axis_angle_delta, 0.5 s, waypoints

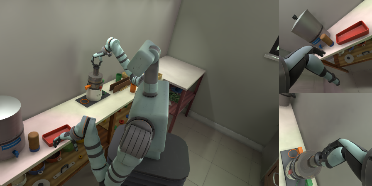R 462 -489 280, 0 0 -100, 100 9 0, 16, tips 14 24 104, 18 52 105, 4 52 105. L 379 140 125, 0 0 -100, -100 0 0, 81, tips 13 10 103, 18 -89 104, 3 -89 105. Base. Camera 75 776 883, 3 -86 -50, -97 -14 19

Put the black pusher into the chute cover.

right position: 0.0 0.0 -0.6; rotation: 0.06 0.64 0.77 0.8; gripper: 1.7; thumb: 0.0 -0.1 0.0; index: 0.0 0.1 0.0; middle: 0.0 0.2 0.0
left position: 0.0 0.0 0.0; rotation: -1.00 0.09 0.02 0.2
base: 0.0 0.1 0.0
